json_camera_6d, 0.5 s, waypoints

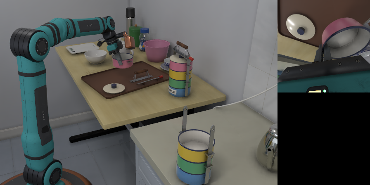R -102 -169 1731, 34 86 37, 18 -45 88, 5. Base. Camera 753, -1 -89 -45
{"arm": {"position": [-0.102, -0.169, 1.731], "rotation": [-0.923, 0.234, 0.306, 0.177, -0.448, 0.876], "gripper": 0.005}, "base": [0.000, 0.000, 0.000]}

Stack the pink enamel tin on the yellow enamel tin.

{"arm": {"position": [-0.037, -0.136, 1.521], "rotation": [-0.918, 0.224, 0.328, 0.202, -0.447, 0.871], "gripper": 0.000}, "base": [0.000, 0.000, 0.000]}
